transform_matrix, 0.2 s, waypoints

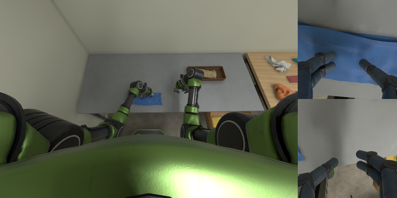R 457 -263 972, 1 -25 -97, 5 -97 25, 34, tips 0 -26 146, 12 25 147, -12 25 147. L 466 17 835, 2 0 -100, 4 -100 0, 44, tips 0 31 145, 12 -30 147, -12 -30 147. Base. Head 0 69. Camera 89 -1 1759, 36 0 -93, 0 -100 0
right matrix: 0.999 0.049 0.006 0.457 0.049 -0.968 -0.247 -0.263 -0.007 0.247 -0.969 0.972; gripper: 0.034; thumb: 0.000 -0.026 0.146; index: 0.012 0.025 0.147; middle: -0.012 0.025 0.147
left matrix: 0.999 0.043 0.019 0.466 0.043 -0.999 0.003 0.017 0.019 -0.002 -1.000 0.835; gripper: 0.044; thumb: 0.000 0.031 0.145; index: 0.012 -0.030 0.147; middle: -0.012 -0.030 0.147
base: 0.000 0.000 0.000
head: 0.000 1.200

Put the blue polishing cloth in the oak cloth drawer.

right matrix: 0.998 0.054 0.006 0.457 0.054 -0.967 -0.250 -0.263 -0.007 0.250 -0.968 0.972; gripper: 0.033; index: 0.012 0.025 0.146
left matrix: 0.999 0.043 0.011 0.463 0.043 -0.999 0.001 0.017 0.011 -0.001 -1.000 0.822; gripper: 0.043; index: 0.012 -0.030 0.146
head: 0.002 1.200
